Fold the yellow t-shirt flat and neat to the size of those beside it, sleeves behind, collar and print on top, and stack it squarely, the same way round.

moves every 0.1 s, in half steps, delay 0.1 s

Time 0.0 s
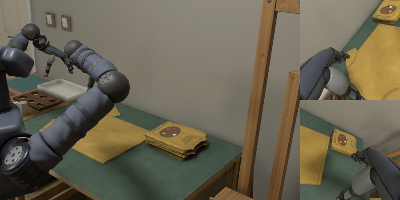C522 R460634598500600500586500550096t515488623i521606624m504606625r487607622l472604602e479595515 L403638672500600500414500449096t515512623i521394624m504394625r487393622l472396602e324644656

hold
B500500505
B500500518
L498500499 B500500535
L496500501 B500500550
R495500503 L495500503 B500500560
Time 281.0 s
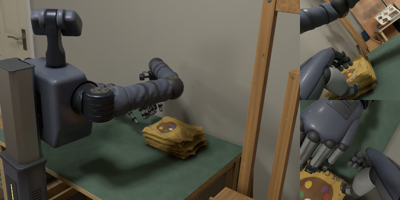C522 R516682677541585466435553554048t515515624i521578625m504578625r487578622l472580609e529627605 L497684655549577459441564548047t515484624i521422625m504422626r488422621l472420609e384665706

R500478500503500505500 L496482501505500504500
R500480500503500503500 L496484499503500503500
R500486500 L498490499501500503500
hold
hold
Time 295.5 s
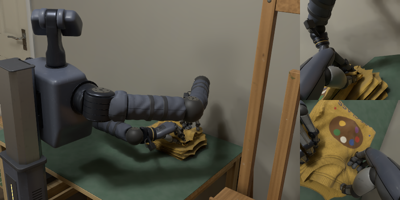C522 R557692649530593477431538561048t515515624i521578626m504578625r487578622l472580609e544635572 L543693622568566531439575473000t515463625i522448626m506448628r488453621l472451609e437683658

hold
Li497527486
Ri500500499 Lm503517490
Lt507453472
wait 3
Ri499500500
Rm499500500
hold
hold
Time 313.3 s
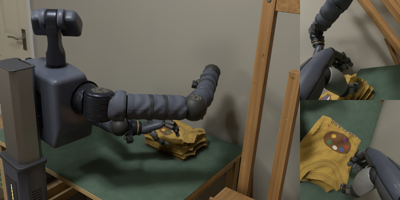C522 R559675644518597484429524566047t515516624i521578626m504578625r487578622l472580609e545630565 L531683605573567511434574490043t515482624i521424626m504424625r487424621l472422609e434683665

R495500503t500512500i501488499m500489500r500488500l500489500e500496500 L502500501499500502500t500490500i500507499m500510500r500510500
R489500507502500501500t500512500i500489500m500489500e501494503 L505498504498500506500t500495500i500506500m500507500r500504500l500506500
R486500510t500504499i500498500m499500500r500496500l500495500 L506498506499502510500t500496500i500504500m500505500r500504500l501505500
R486500510501500503500t501517495i499491498m500497499r500498500l500497500 L508498507499502510500i500501500m501500500r500503500e512484508
R483500513t500501500i500498500m500499500 L510496508499500510500t501490498i500504499m500503499
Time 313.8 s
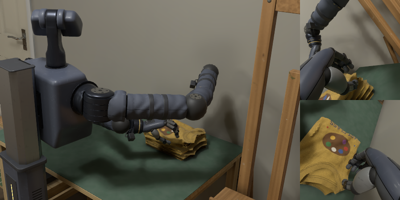C522 R556675647517597485428523566019t516533622i521564624m504569625r487567622l472570610e545630566 L532683607569572509429569490027t515474624i521432625m504432625r487433621l473431609e436681666

R481500513501500503500t501514497i500491498m500494499 L510496509500500513500t500498500i500502500m500502500
R479502514503500503500t499494502i500502501m500499501 L510498509499502515500t500492498i500504499m500502499e516478509
R479502514t500504499i500497499m500499500 L510496508497504516500t501483495i499510498m500505499e520470515
R479502514501500503500t499492502i500504501m500500501 L510496508497502516500t500498500i500501500m500501500e521466513
R478502516503500503500i500503501 L510496508499502516500t500495499i500503500m500502500e523464514
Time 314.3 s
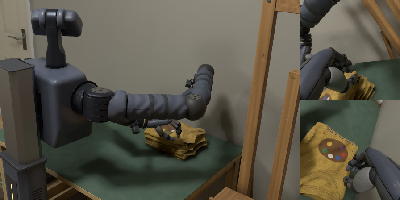C522 R550675651515598487428520566018t515532623i521563625m504566625r487566622l472569610e545631567 L535682609558581507419558490009t516462622i521439624m504437624r488434621l473431609e440674669

R477504518 L510496508498502518500t499512503i500494501m500497501e524456516
R477504518501500503500 L512496508498502518500i500496501e526450517
R478504516503498503500 L512498508498504520500e526444517
R476506515503498503500 L510498508498504520500e525446514
R478504516503500503500 L510496508498502520500e520454509
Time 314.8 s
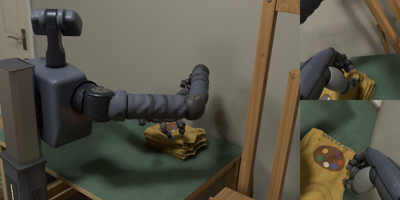C522 R545677655513599489427517566022t515528624i521565625m504566625r487566622l472569610e545632570 L537682611544590504410544492022t515471624i521435625m504434625r488434621l473431609e447661673

R478506516503500503500 L511498506498502520500e520456504
R478506516 L511500506498502520500e518458502
R478508516501500503500 L509500505498502518500e515464501
R477510518 L507502504499504515500e511474499
R475514517 L505506504500504513500
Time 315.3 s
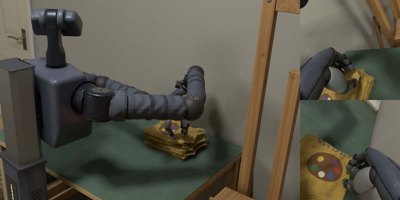C522 R538679659510599491427514566023t515528624i521565625m504566625r487566622l472569610e544634573 L539683612527596502404527493022t515471624i521435625m504434625r488434621l473431609e452650673

R478516516 L506510502499502510500
R480518515 L506510502499502510500
R482518511 L506514502500502513500
R487518508 L506514502500502513500e508482494
R494516506 L504512501499502508500e507482498
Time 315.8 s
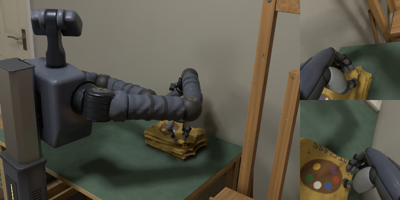C522 R533684663510599491427514566023t515528624i521565625m504566625r487566622l472569610e543636576 L540686613516599501401516495022t515471624i521435625m504434625r488434621l473431609e454648672

R497516501 L501512498e503498497
R500516500 L501514498
R500516500 L500514500500500500500
R500516500 L500512500
R500514500 L500514500
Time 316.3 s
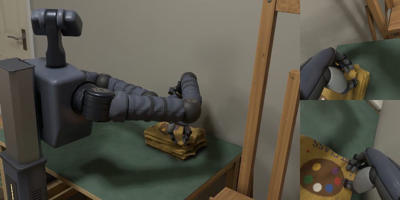C522 R533688663511599491426514566023t515528624i521565625m504566625r487566622l472569610e542639576 L540690613514599501401514496022t515471624i521435625m504434625r488434621l473431609e454649671

R500514500 L501514498
R500514500 L499514497
R500512500 L499512497
R498512499 L498512499
R498512499 L498512499
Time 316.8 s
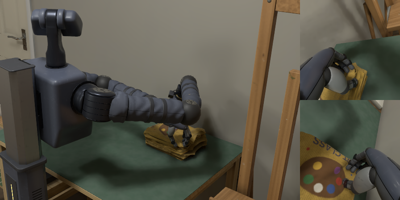C522 R533692663510599491427514566022t515528624i521565625m504566625r487566622l472569610e542640576 L540694612514599500401514496022t515471624i521435625m504434625r488434621l473431609e453651670

R500512500 L500512500
R500510500 L501510498
R500510500 L499510497
R500508500 L499510497
R500506500 L498508499m500500501
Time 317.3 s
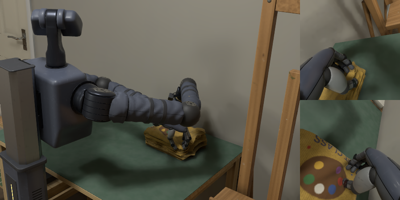C522 R533694663511599491427514566022t515528624i521565625m504566625r487566622l472569610e542642576 L540697612514599501401514496022t515471624i521435625m504434625r488434621l473431609e453653670

R500504500
hold
R500502500
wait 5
Ri501501500 Lm500499500
hold
hold
Rt500499500i500501500m500501500r500501500l500501500 Lt500502500i500499500m500498500r500499500l500499500
R500498500t500490501i500511500m500511500r500510500l500509500 L500498500t500510500i500490500m500489499r500490500l500491500
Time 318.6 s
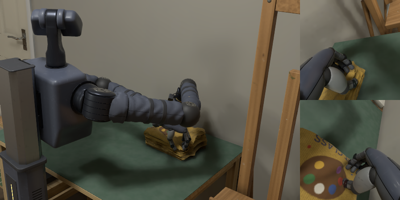C522 R533695663511599491427514566023t515528624i522566625m504566625r487566622l472569610e542642576 L540697612515599501401515496023t515472624i521434625m504434625r487434621l473431609e453653670

R500494500t500484500i500520499m500520499r501512500l500515500 L500496500t500516500i500484500m500480499r500487501l500485500
R500490500i499521499m500520499r500512500 L500492500m500480499r500487500
R500490500i499515499m500515499r500508499l501507499 L500490500m501485499r500492500l500493500
R499488502i499508499m500501500 L500488500m500499500
R499486502m500495500 L500486500499500502500m500505501
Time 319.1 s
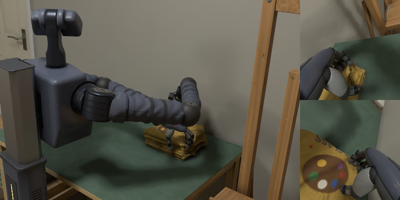C522 R533692663510599491427514566061t515512624i521590624m504587625r487582621l473584609e542641576 L540694612514599501401514496057t515488624i521418625m504413624r487418622l473416609e453652670

R498484499i500501500m500494501r500501500 L500486500m500507501
R500484500500498500500i500495501e503484499 L500486500
R500482500i500492501e502486501 L498484499
R500482500e501490503 L498482499
R500482500 L500480500
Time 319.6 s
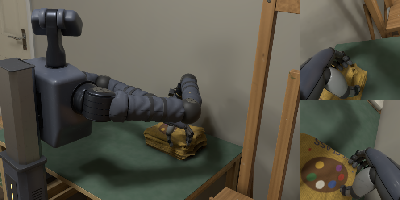C522 R533687663511599491426514566056t515512624i520583625m504582625r487582621l473584609e542638576 L540690612514599500401514496055t515488624i521418625m504418625r487418622l473416609e454650670

R500482500i501498500 L500480500
R500482500 L500480500
R500480500 L498478499e505480504
R503478497501500498500 L494476498e504474508
R509478492499500497500 L490476499501500498500e503472509
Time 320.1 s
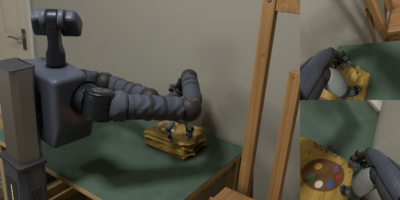C522 R534682663511599491426514566055t515512624i521582625m504582625r487582621l473584609e543636576 L539684611514599500401514496055t515488624i521418625m504418625r487418622l473416609e455645671

R515478488 L483474501e499468516
R520478484499502497500 L475474498501500498500e496474518
R525476481 L472474497
R526478479 L467474498501500498500
R526480479498502499500 L466474499
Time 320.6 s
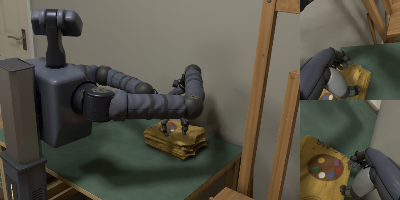C522 R539677659513599490427516566055t515512624i521582625m504582625r487582621l473584609e544633572 L533677611516599501401516496055t515488624i521418625m504418625r487418622l473416609e453640676

R526484479497502497500 L466478499501500498500
R523486482 L466482499
R521488482499502497500 L466482501501498498500e492476518
R521488482 L466484501e494458519
R520488484498502499500 L465486503500498500500e492470518
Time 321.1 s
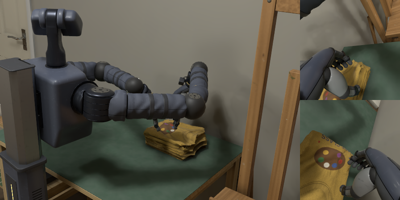C522 R546673653514598489428518567055t515512624i521582625m504582625r487582621l473584609e545630568 L524672611518598502402518495055t515488624i521418625m504418625r487418622l473416609e451634681

R520490484498502499500 L463486503498498499500e491488514
R518492485501502498500 L465486505
R517492487501502498500 L465488505501498498500
R515492486499502497500 L465490505
R515494486 L466492506500498500500
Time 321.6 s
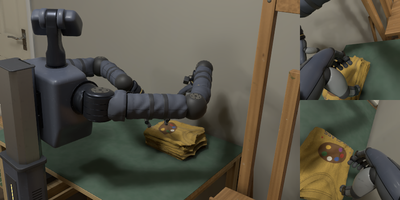C522 R551670649516598488430520569055t515512624i521582625m504582625r487582621l473584609e545629565 L513668613520598502402520493055t515488624i521418625m504418625r487418622l473416609e448632685

R515496486498502499500 L468494506500498500500
R515496488 L471494505500498500500
R511496491501502498500 L475494504500498500500
R509498492501502498500 L478496503
R509498492 L482498504
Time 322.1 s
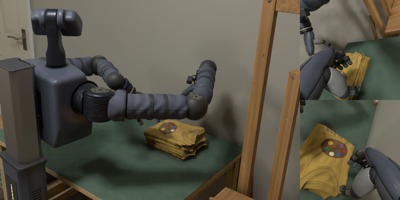C522 R555669646516598487431521570055t515512624i521582625m504582625r487582621l473584609e546629563 L506667614520598502402520491055t515488624i521418625m504418625r487418622l473416609e446632688

L489498503
hold
hold
hold
R498500499500502500500t500492500i500508500m500508500r500508500l500508499 L494500506t500508500i500492500m500492500r500491500l500492499
R498500499502506501500t500483500i500517500m500516500r500517500l499515496 L485498514t500517500i500483500m500483500r500484500l500485496
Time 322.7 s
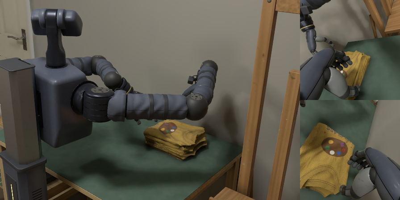C522 R555669645516598487432521570058t515511624i521583625m504584625r487584621l473586609e546629563 L505667615520598502402520491058t515489624i521417625m504417625r487416622l472413609e445632689

R496502499502506501500t500477499i500522499m500523500r500522500l499518493 L480498521501502498500t500523499i500478499m500477500r500480500l500482493e480492521
R496502499502506501500r500515500e501496490 L479498525501504498500
R497502497502508501500r500508500 L476498528500504500500r500492500
R497500497502510501500 L475496532500504500500r500495500
R495502496502510501500 L472498535500504500500r500497500
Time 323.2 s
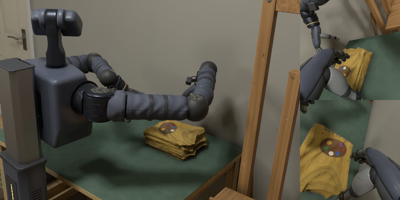C522 R554670645514598488438519576096t515488623i522605624m504607625r487607622l472604602e546629559 L498666623521598501402521495096t515512623i521395624m504394625r487393622l472396602e437631696

R494502498504510501500 L470498539500504500500
R494504498504510501500 L469498542500504500500
R495504496504512501500 L468498544500506500500
R495504496504512501500 L468498546500506500500
R494506498504512501500 L467498548500506500500e429494536
